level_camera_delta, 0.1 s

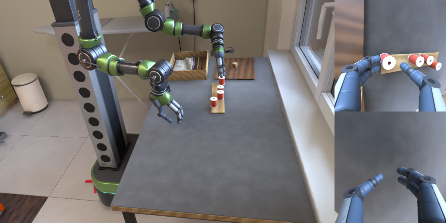R -42 667 941, 40 92 -7, 82 -39 -42, 30, tips 0 -24 145, 12 23 147, -12 23 147. L 219 667 1317, 6 92 -40, -18 -38 -91, 43, tips 0 30 146, 12 -29 147, -12 -30 147. Base. Camera 729, -6 55 83, 99 11 0

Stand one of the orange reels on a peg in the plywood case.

R500500500t500500500i500500500m500501500 L500521500500500500499t500501500i500500500m500499500 B500500500
